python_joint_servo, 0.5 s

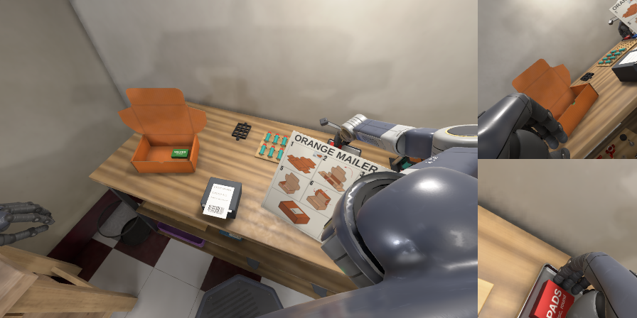R joints 80 84 -123 57 66 -33 60, 433 -684 21, 0 0 -100, 54 -84 0, 62, tips 15 8 124, 21 85 125, 4 85 125, -13 86 122, -26 84 110. L joints 86 73 -90 77 140 -69 -86, 465 334 177, 24 -44 -87, -42 76 -50, 5, tips 15 -37 124, 21 -57 125, 4 -57 125, -12 -58 122, -28 -59 109. Torso joints 604. Base. Head -26 50. Camera 101 -34 641, 57 -28 -77, -44 -90 0
right.servo_j([1.389, 1.473, -2.148, 1.002, 1.158, -0.571, 1.055])
right.gripper.move(0.062)
right.move_thumb(0.015, 0.008, 0.124)
right.move_index(0.021, 0.085, 0.125)
right.move_middle(0.004, 0.085, 0.125)
right.move_ring(-0.013, 0.086, 0.122)
right.move_little(-0.026, 0.084, 0.110)
left.servo_j([1.499, 1.268, -1.578, 1.350, 2.447, -1.210, -1.493])
left.gripper.move(0.005)
left.move_thumb(0.015, -0.037, 0.124)
left.move_index(0.021, -0.057, 0.125)
left.move_middle(0.004, -0.057, 0.125)
left.move_ring(-0.012, -0.058, 0.122)
left.move_little(-0.028, -0.059, 0.109)
torso.move(0.604)
base.move(0.000, 0.000, 0.000)
head.move(-0.450, 0.881)

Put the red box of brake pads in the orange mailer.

right.gripper.move(0.045)
right.move_thumb(0.015, 0.016, 0.124)
right.move_index(0.021, 0.076, 0.125)
right.move_middle(0.004, 0.076, 0.126)
right.move_ring(-0.013, 0.076, 0.122)
right.move_little(-0.027, 0.086, 0.109)
left.move_thumb(0.015, -0.036, 0.124)
left.move_little(-0.027, -0.060, 0.109)
head.move(-0.448, 0.882)
